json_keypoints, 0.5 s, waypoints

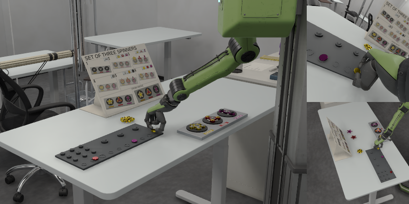R 310 -469 17, 6 6 -100, 69 -72 0, 7, tips 17 31 106, 18 62 108, 7 43 68, -10 41 60. Camera 283 1114 668, 2 -95 -32, -100 -2 0
{"arm": {"points": [301.9, -475.8, 136.1, 300.3, -459.0, 16.5, 319.0, -478.4, 16.6], "thumb": [17.4, 30.7, 106.3], "index": [17.8, 62.0, 107.8], "middle": [6.6, 43.4, 67.8], "ring": [-9.7, 40.7, 59.9]}}

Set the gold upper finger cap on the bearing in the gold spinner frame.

{"arm": {"points": [241.5, -491.6, 173.6, 249.6, -469.8, 55.4, 255.6, -488.9, 54.0], "thumb": [18.4, 33.6, 105.2], "index": [18.8, 57.9, 106.7], "middle": [6.6, 44.4, 66.7], "ring": [-9.7, 41.4, 59.4]}}
